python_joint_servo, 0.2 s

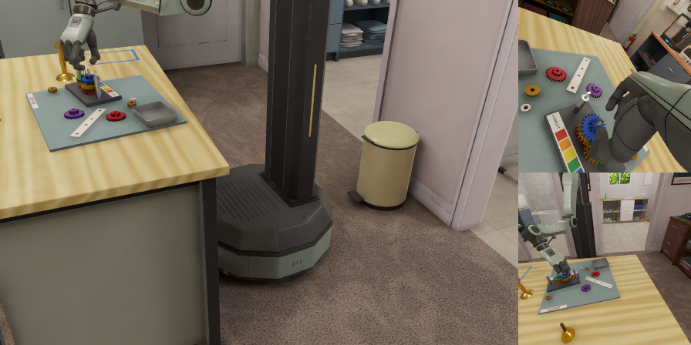R joints 26 18 83 36 -91 -65, 598 -109 849, -5 4 -100, 71 70 0, 23, tips 23 27 129, 23 85 130, 8 52 90, -14 49 80. Torso joints 706. Base. Camera 820 1522 1418, -40 -76 -52, -89 45 2
arm.servo_j([0.449, 0.317, 1.457, 0.622, -1.581, -1.138])
arm.gripper.move(0.023)
arm.move_thumb(0.023, 0.027, 0.129)
arm.move_index(0.023, 0.085, 0.130)
arm.move_middle(0.008, 0.052, 0.090)
arm.move_ring(-0.014, 0.049, 0.080)
torso.move(0.706)
base.move(0.000, 0.000, 0.000)

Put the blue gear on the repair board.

arm.servo_j([0.451, 0.324, 1.371, 0.629, -1.539, -1.198])
arm.move_middle(0.008, 0.052, 0.089)
arm.move_ring(-0.014, 0.049, 0.079)
base.move(0.000, 0.000, 0.001)
